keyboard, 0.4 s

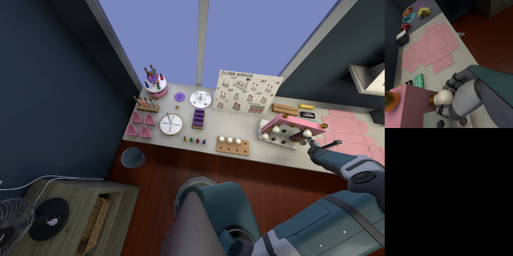R 705 732 229, 21 46 86, 65 59 -47, 31, tips 16 22 125, 24 68 126, 7 67 125. Base. Head 80 67. Camera 913, 0 92 39, 100 0 0

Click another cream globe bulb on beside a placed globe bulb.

> z16 thumb 0 -8 0 index 0 9 0 middle 0 9 0
